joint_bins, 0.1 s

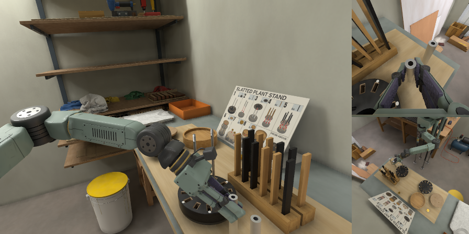R joints -71 103 93 107 74 34 5, 833 18 917, 59 -48 -64, -63 -78 0, 19. Torso joints 611. Base. Camera 631 -311 1272, 24 92 -31, 96 -28 -9

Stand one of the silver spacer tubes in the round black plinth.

128 129 126 128 126 130 128 1 128 128 128 128
